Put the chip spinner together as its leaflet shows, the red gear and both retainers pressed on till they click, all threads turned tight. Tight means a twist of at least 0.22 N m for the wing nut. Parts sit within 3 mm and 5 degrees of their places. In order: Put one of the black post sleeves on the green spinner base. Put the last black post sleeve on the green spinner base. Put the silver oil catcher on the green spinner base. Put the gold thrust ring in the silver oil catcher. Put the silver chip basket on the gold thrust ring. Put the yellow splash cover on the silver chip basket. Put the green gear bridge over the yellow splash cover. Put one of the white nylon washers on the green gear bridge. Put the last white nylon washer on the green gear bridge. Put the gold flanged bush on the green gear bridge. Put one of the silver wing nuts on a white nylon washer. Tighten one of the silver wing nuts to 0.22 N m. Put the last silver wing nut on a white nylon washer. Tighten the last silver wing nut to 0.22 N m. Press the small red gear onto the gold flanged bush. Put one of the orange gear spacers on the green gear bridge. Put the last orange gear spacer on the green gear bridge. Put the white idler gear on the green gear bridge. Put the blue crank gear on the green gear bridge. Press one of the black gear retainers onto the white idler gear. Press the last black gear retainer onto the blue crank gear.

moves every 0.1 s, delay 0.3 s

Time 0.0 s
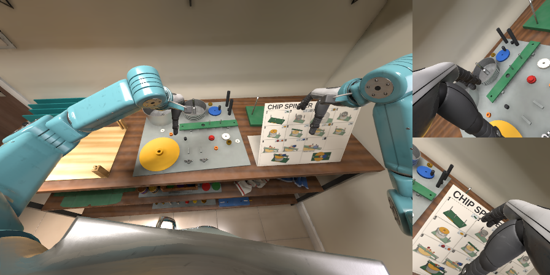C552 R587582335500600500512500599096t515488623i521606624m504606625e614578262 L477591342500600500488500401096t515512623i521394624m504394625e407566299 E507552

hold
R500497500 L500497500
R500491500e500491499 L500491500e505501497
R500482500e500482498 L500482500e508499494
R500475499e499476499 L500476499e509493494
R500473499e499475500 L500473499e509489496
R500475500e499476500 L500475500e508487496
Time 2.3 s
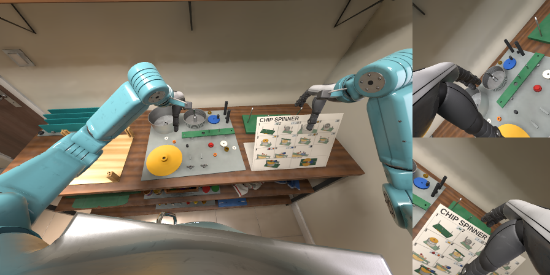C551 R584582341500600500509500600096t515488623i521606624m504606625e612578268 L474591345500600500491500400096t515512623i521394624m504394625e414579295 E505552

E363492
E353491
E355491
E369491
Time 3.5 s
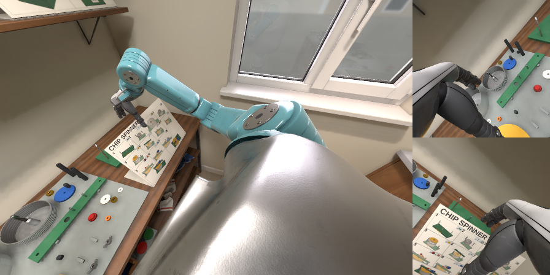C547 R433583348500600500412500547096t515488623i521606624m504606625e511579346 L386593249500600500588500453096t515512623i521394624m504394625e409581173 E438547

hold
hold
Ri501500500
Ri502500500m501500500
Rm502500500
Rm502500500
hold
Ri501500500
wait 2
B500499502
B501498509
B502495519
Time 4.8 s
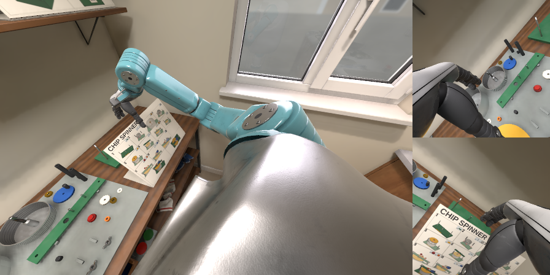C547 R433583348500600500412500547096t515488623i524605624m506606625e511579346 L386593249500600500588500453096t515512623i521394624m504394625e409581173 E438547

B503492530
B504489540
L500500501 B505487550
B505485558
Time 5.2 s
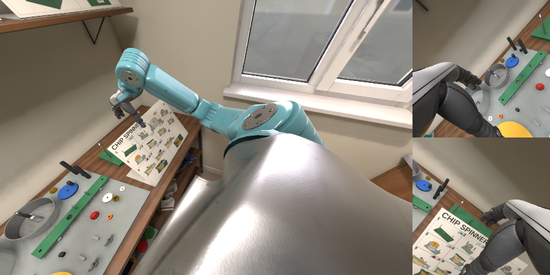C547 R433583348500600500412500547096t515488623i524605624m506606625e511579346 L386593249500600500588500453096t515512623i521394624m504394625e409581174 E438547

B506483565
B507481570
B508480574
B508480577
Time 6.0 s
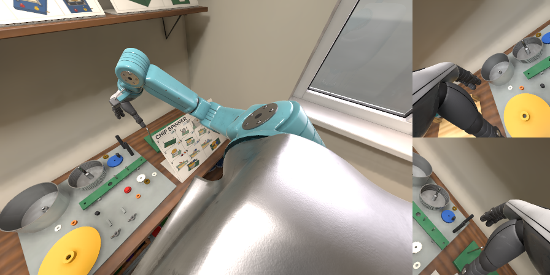C547 R433583348500600500412500547096t515488623i524605624m506606625e511579346 L386593249500600500588500453096t515512623i521394624m504394625e409581173 E438547

B507482569
B506484563
B505486555
B505488546
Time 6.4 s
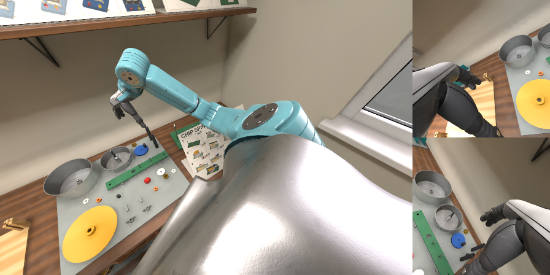C547 R433583348500600500412500547096t515488623i524605624m506606625e511579346 L386593249500600500588500453096t515512623i521394624m504394625e409581173 E438547

B504490537
B502492527
B501495516
hold
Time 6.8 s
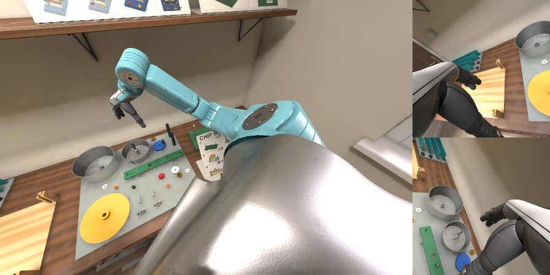C547 R433583348500600500412500547096t515488623i524605624m506606625e511579346 L386593249500600500588500453096t515512623i521394624m504394625e409581173 E438547

hold
hold
hold
hold
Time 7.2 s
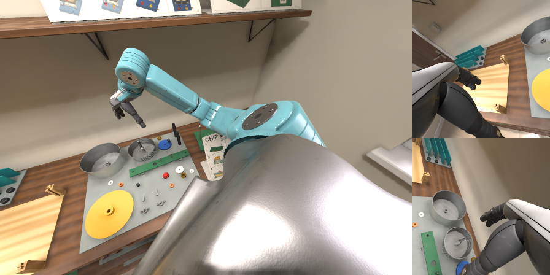C547 R433583348500600500412500547096t515488623i524605624m506606625e511579346 L386593249500600500588500453096t515512623i521394624m504394625e409581173 E438547

R504509508500497500500t500503501i500494501m500497500
R509520516500494500500t500508501i500488501m500491500
R513529525500492500500t500511501i500486501m500488500
R515534529500490500500t500512500i500488500m500488500
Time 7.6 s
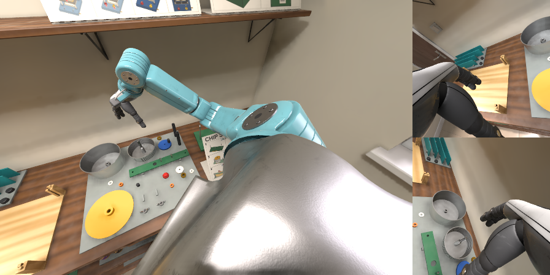C547 R433584349500600500411500546096t515488623i524604625m506606625e512580346 L386593249500600500588500453096t515512623i521394624m504394625e409581174 E438547

R517539532500489500500t500511500i500489500m500488500
R518541534500489500500t500512500i500489500m500488500
R518541535500489500500t500514500i500488500m500488500
R518541534500488501500t500512500i500490500m500488500
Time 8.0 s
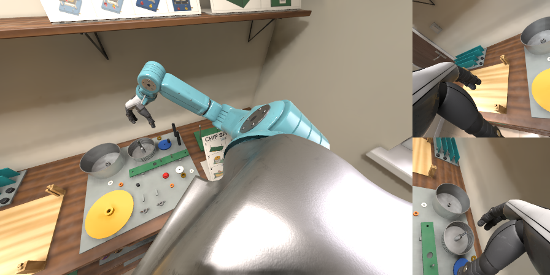C547 R439598360500600500406500533073t515502624i524588626m506592625e526582346 L386593249500600500588500453096t515512623i521394624m504394625e409581173 E438547

R518541534500488501500t500510500i500495500m500495500
R518541535501489500500t500503500i500497500m500495500
R518541534501489500500t500502500m500496500
R517541533501488500500t500501500i500497500m500497500
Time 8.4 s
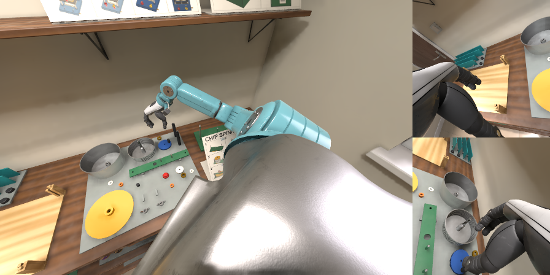C547 R447615375500600499401500516046t515516624i524575626m506578625e535583346 L386593249500600500588500453096t515512623i521394624m504394625e409581173 E438547

R516537532501489500500t501512498i499493499m500494498
R515532530501491500500t500502500i500499500m500499500
R513524524500494500500i500502500
R510517518t499495501
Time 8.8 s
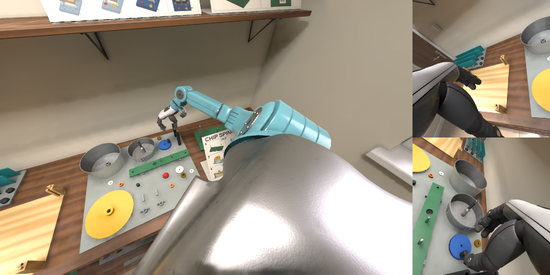C547 R454632389500600500400500500039t515520624i524572625m506574625e532583346 L386593249500600500588500453096t515512623i521394624m504394625e409581173 E438547

R506509510m500501500
R502504504
hold
hold
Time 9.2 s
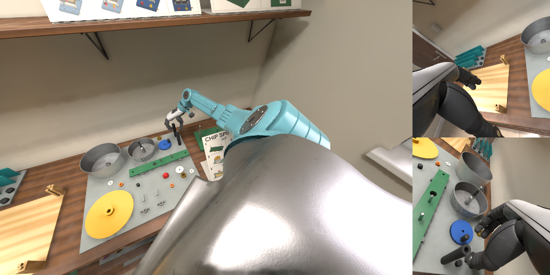C547 R458640397499600499400499495039t515520624i524574625m506574625e525582346 L386593249500600500588500453096t515512623i521394624m504394625e409581173 E438547

hold
R500507499501500499500
R501514498
R500519498
R500519499
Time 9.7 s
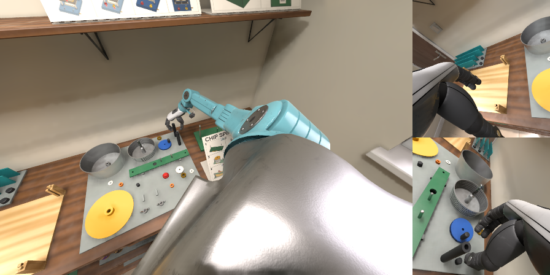C547 R458640397500600500400500495040t515519625i524574625m506574625e525582346 L386593249500600500588500453096t515512623i521394624m504394625e409581173 E438547

R499516499
R500512500
R500508500
R500505500
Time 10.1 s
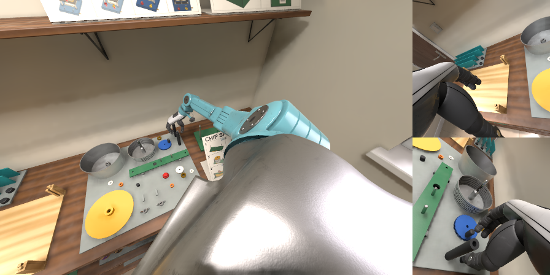C547 R458648396500600500400500495040t515519625i524574625m506574625e522584345 L386593249500600500588500453096t515512623i521394624m504394625e409581173 E438547

R500503500
hold
hold
Rt500504500i500497500m500498500
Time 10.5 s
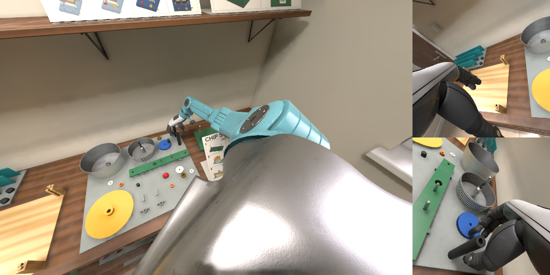C547 R458651396500600500400500495040t515519625i524574625m506574625e521584344 L386593249500600500588500453096t515512623i521394624m504394625e409581173 E438547

Rt500506500i500495500m500495500
Rt500506500i500495500
Rt500505500i500495500m500496500
Rt500505500i500495500m500496500
R500500500500501500500t500505500i500495500m500496500
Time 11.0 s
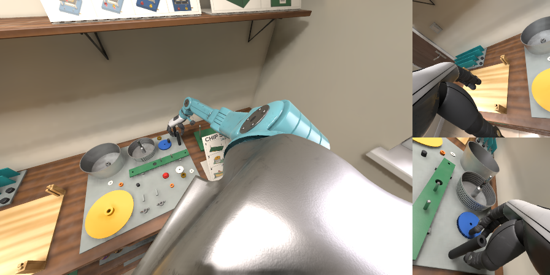C547 R458651396500600500400500495033t515523625i524571625m506571625e521584344 L386593249500600500588500453096t515512623i521394624m504394625e409581173 E438547

Rt500505500i500495500m500496500
Rt500505500i500495500m500496500
Rt500505500i500495500m500496500
Rt500505500i500494500m500496500
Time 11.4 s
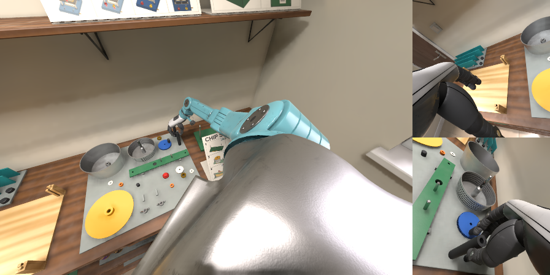C547 R458651396500600500400500496022t515529625i524565626m506566625e521584344 L386593249500600500588500453096t515512623i521394624m504394625e409581173 E438547

Rt500500499i500496500m500495500
Ri500500499m500495500
Rt500506498i499497498m500499499
Rt501514496i499495498m500499498
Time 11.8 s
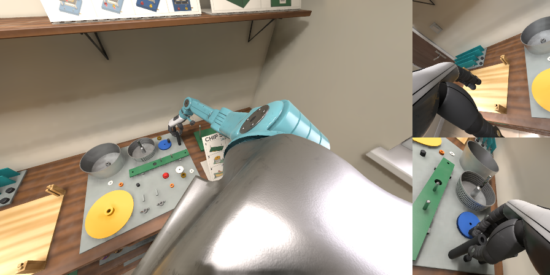C547 R458651396500600500400500496014t515533625i524560626m506562625e521584344 L386593249500600500588500453096t515512623i521394624m504394625e409581173 E438547

Rt501516496i499494499m500498498
Rt501513497
Rt502511497i499493498m500495498
hold
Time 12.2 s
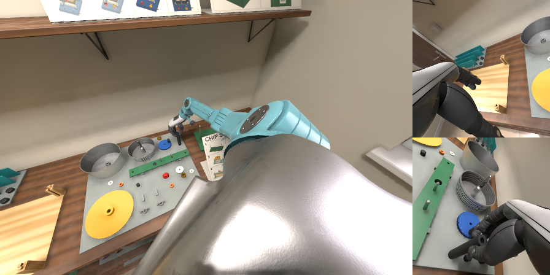C547 R458651396500600500400500496012t515534624i524560625m506561625e521584344 L386593249500600500588500453096t515512623i521394624m504394625e409581173 E438547

hold
R500486500
R501473501500501500500
R505467504500506500500
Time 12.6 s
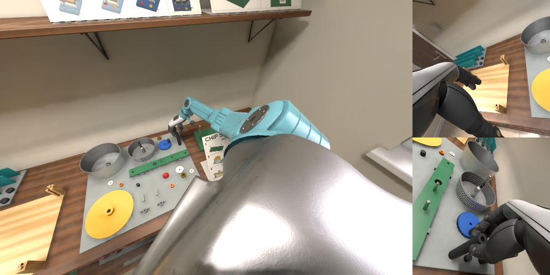C547 R458651396500600500400500496011t515535624i525559626m506562625e521584344 L386593249500600500588500453096t515512623i521394624m504394625e409581173 E438547

R511470507500512500500
R517475511500516500500i498493498m500494498
R522482514500519500500t502513496i498492497
R525487517500520500500t502514495i498491497m500493497
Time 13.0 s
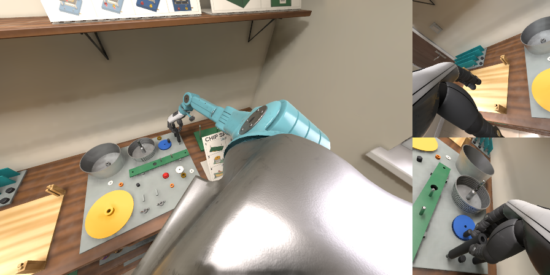C547 R460641397501600501400501502011t515535624i525559626m506562625e530583346 L386593249500600500588500453096t515512623i521394624m504394625e409581173 E438547

R525489517500520501500t502515495
R526490518500520501500
R526490518500520500500t502513496i498492497m499494498
R527491518500520500500t502510497i498493498m500495498
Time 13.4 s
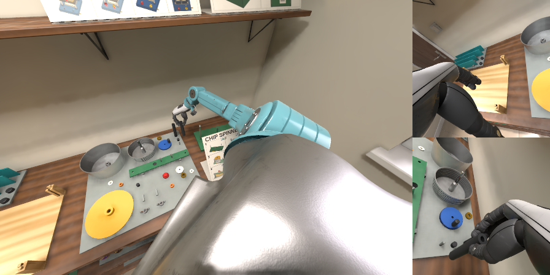C547 R469633403501600501404501529010t515535624i525559626m506561625e541581346 L386593249500600500588500453096t515512623i521394624m504394625e409581173 E438547

R526491517500520500500
R527491517500520500500
R527491516500520500500
R528491515500519500500
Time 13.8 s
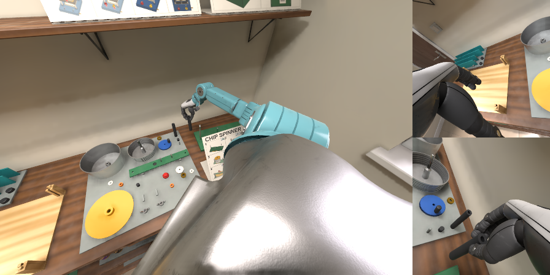C547 R480629411500600500416500555011t515535624i524559626m506561625e549578346 L386593249500600500588500453096t515512623i521394624m504394625e409581173 E438547

R528491514500519500500
R529491513500520499500
R529491513500520499500
R529491512500520500500
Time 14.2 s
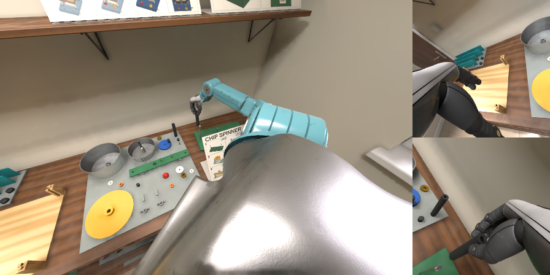C547 R491626417500600500435500576011t515534624i524559626m507561625e555575345 L386593249500600500588500453096t515512623i521394624m504394625e409581173 E438547

R529491510500520500500
R530491509500520500500
R531491508500520500500
R531492507500520499500t502512496m499495498
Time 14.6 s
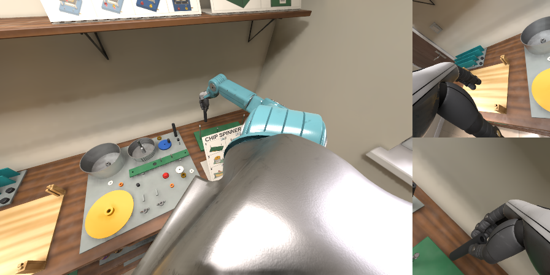C547 R503622423500600500460500592011t515534624i524559626m507561625e559574344 L386593249500600500588500453096t515512623i521394624m504394625e409581173 E438547

R531491506500520499500t502513496i498492497
R531491505500520499500t502515495i498491496m499494497
R531491504500520500500m500493497
R531491503500520500500i498491497
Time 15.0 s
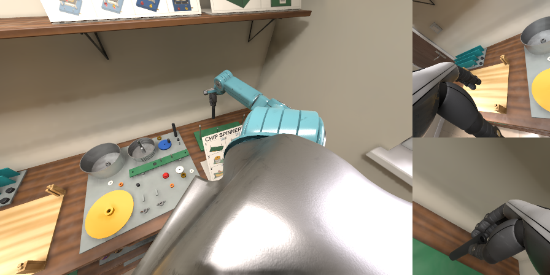C547 R516618426500600500488500599011t516535624i524559626m506561625e562574342 L386593249500600500588500453096t515512623i521394624m504394625e409581173 E438547

R531491502500520499500m500494498
R532491502500520499500
R532491501500520499500
R532492501500520500500
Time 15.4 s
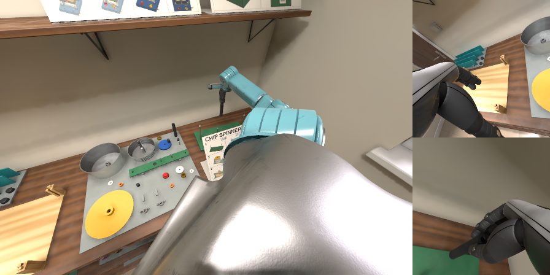C547 R529614428499600500517500599010t515535624i524559625m506561625e564574341 L386593249500600500588500453096t515512623i521394624m504394625e409581173 E438547

R531492501500520500500
R532493501500520499500
R532494502500519499500
R532497503500519499500
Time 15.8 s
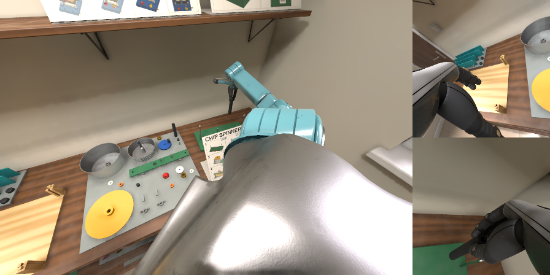C547 R543611428499600500544500590010t515535624i524559626m506561625e565574341 L386593249500600500588500453096t515512623i521394624m504394625e409581173 E438547

R532499504500519500500
R528503504500513500500
R523507504
R514505503
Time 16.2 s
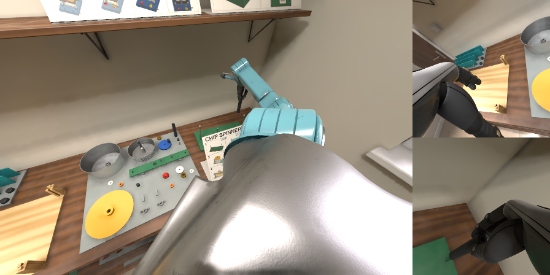C547 R556609429500600500568500574010t515535624i524559626m506561625e564572343 L386593249500600500588500453096t515512623i521394624m504394625e409581173 E438547

hold
hold
hold
R500504499500500499500e502499499
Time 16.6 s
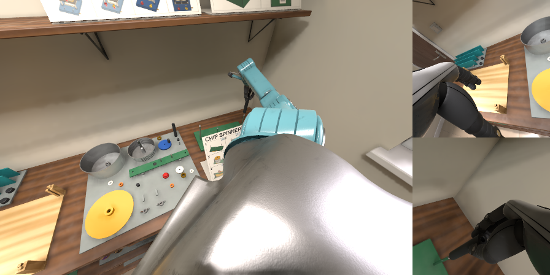C547 R564610430499600500573501568010t515535624i524559626m506561625e564571343 L386593249500600500588500453096t515512623i521394624m504394625e409581173 E438547

R500507499e502500499
R500507500
R500507500
R500507500
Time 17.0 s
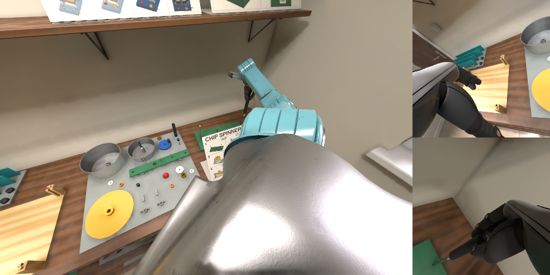C547 R564612430501600500573500568010t515535624i524559626m506561625e565571342 L386593249500600500588500453096t515512623i521394624m504394625e409581173 E438547

R500507500
R499506500
R499505500
hold
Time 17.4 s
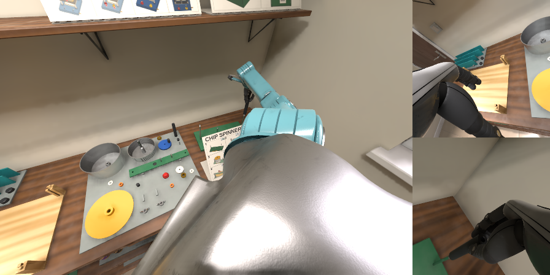C547 R564614430501600500573500568010t515535624i524559626m506561625e565572342 L386593249500600500588500453096t515512623i521394624m504394625e409581173 E438547

hold
hold
R500509498
R500518497
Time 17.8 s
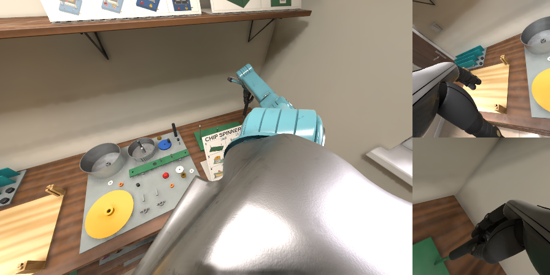C547 R564616430500600500573500568010t515535624i524559626m506561625e564573342 L386593249500600500588500453096t515512623i521394624m504394625e409581173 E438547

R500524498
R500525500t501515495m500494497
R500531500
R500537500
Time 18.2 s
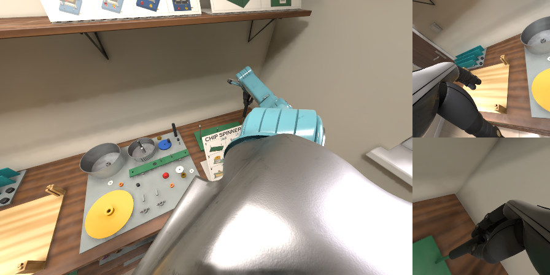C547 R564621430500600500573500568010t515535624i524559626m506561625e564575341 L386593249500600500588500453096t515512623i521394624m504394625e409581173 E438547

R500538500
R500533500
R500526500
R500521500t501510497i499493498m500496498
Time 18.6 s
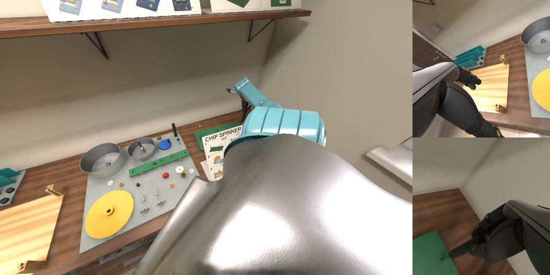C547 R564635430500600500573500568010t515535624i524559626m506561625e559579341 L386593249500600500588500453096t515512623i521394624m504394625e409581173 E438547

R500515500
R500512500
R500508500
R500506500t501508498i499495498m500497499
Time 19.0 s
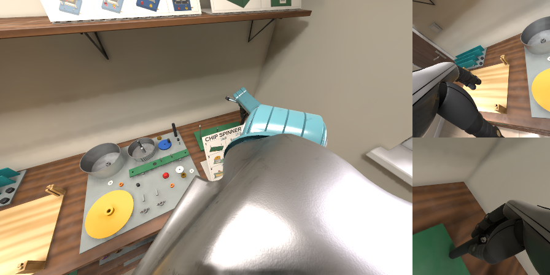C547 R564645430500600500573500568011t515535624i524559626m506561625e555581341 L386593249500600500588500453096t515512623i521394624m504394625e409581173 E438547

Rt500503500i500498500m500499500
R500503499500501500500t500499500i500501500m500501500
Ri500502500m500502500
Rt500498500i500503500m500502500
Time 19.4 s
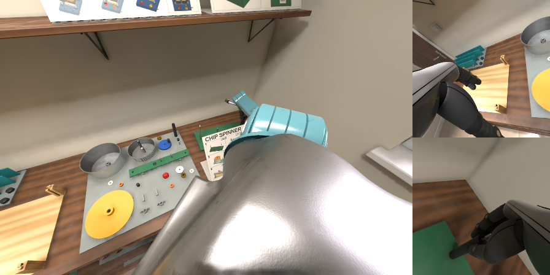C547 R564648430501600500573500568011t515534624i525559625m506561624e554581342 L386593249500600500588500453096t515512623i521394624m504394625e409581174 E438547

Rt500498500i500503500m500503500
R500500500t500497500i500503500m500503500
Ri500503500m500502500
Rt501499500i499502500m500500501
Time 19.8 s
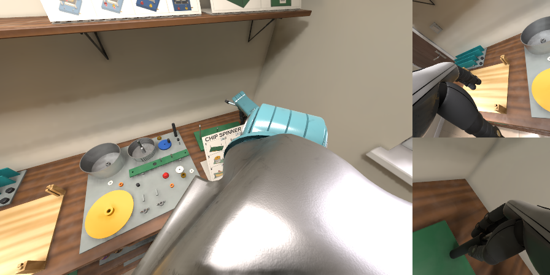C547 R564648429501600500574500567015t514532625i525561626m506563625e554582342 L386593249500600500588500453096t515512623i521394624m504394625e409581173 E438547

hold
hold
hold
R500486500
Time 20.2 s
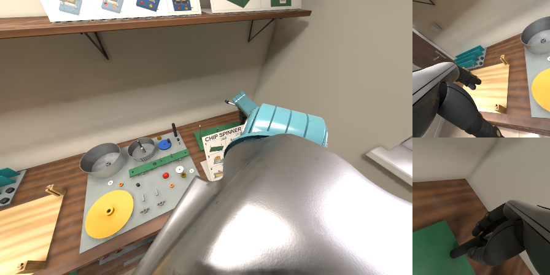C547 R564648429500600500574500567020t515530625i524564626m506565625e553582342 L386593249500600500588500453096t515512623i521394624m504394625e409581173 E438547

R499472500500499500500
R491462499500493500500e523491494
R480461497500487500500t500498500i500502500m500502500e523492493
R464471496500483500500t500492500i500507500m500507500e514497494
R450485494499481500500t500490500i500510500m500510500e504501497
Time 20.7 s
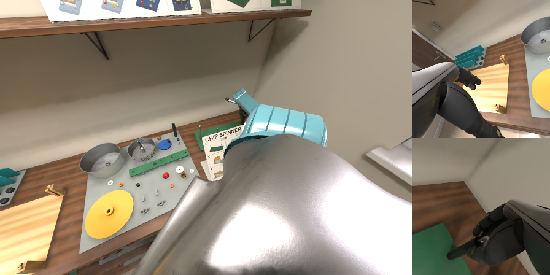C547 R564641429501600500573499569020t515530625i524564626m506564626e559580340 L386593249500600500588500453096t515512623i521394624m504394625e409581173 E438547

R443496494499480500500
R442501494500480501500
R442503493500480501500
R442503493500480501500
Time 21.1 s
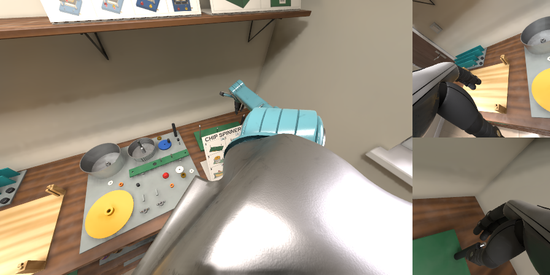C547 R547631427501600500554499584035t515522625i524572626m506572626e562580339 L386593249500600500588500453096t515512623i521394624m504394625e409581173 E438547

R442502493499480501500
R442503493499480500500
R443503494500479500500
R443503494500480501500
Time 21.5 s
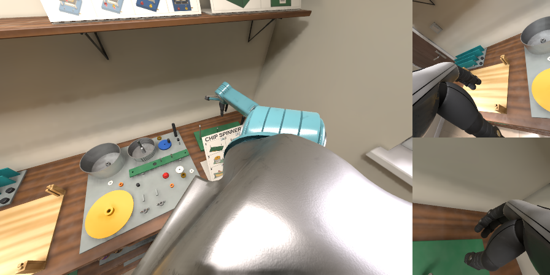C547 R523632425501600501527499596040t515520625i524575626m506575626e557582340 L386593249500600500588500453096t515512623i521394624m504394625e409581174 E438547

R443503493500480501500
R442502493500480501500
R442502493500480501500
R442503493500480501500
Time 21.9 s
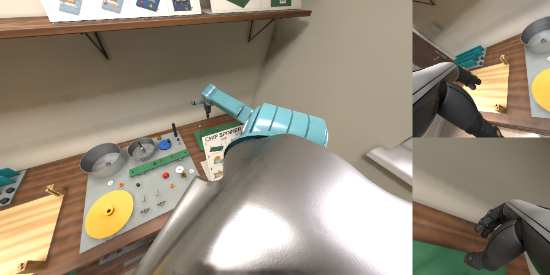C547 R499633422501600500499500600040t515520625i524575626m506575626e547583343 L386593249500600500588500453096t515512623i521394624m504394625e409581173 E438547

R443504493500480500500
R444504493500480500500
R448506494500481501500
R453509495500484501500
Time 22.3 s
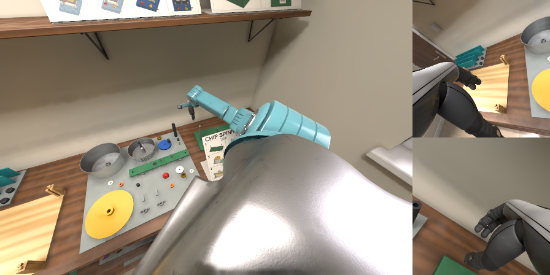C547 R475634419500600500470500595040t515520625i524575626m506575626e532584345 L386593249500600500588500453096t515512623i521394624m504394625e409581173 E438547

R464510496500490501500
R474510497
R486507498
hold
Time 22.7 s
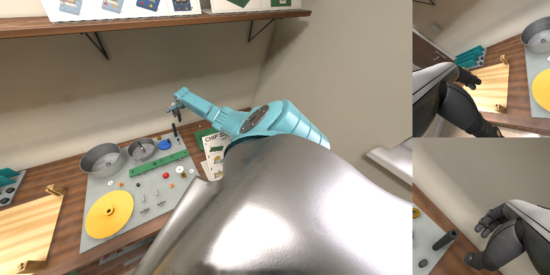C547 R454637416500600500447500585040t515520625i524575626m506575626e516583345 L386593249500600500588500453096t515512623i521394624m504394625e409581173 E438547

hold
hold
hold
hold
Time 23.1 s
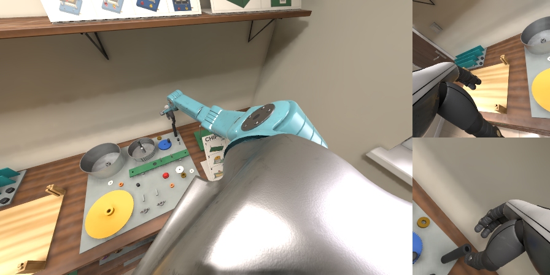C547 R449640416500600500446500584040t515520625i524575626m506575626e512582344 L386593249500600500588500453096t515512623i521394624m504394625e409581173 E438547

R501500501
hold
hold
hold
R500509498500500499500
